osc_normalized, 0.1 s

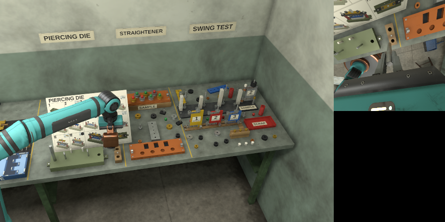R 420 -513 181, 0 0 -100, 2 -100 0, 16. Base. Camera -654 -612 1300, 74 -12 -67, -13 -99 3

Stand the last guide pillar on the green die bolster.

[0.020, 0.108, -0.045, 0.000, -0.002, -0.039, 0.99, 0.000, 0.000, 0.000]
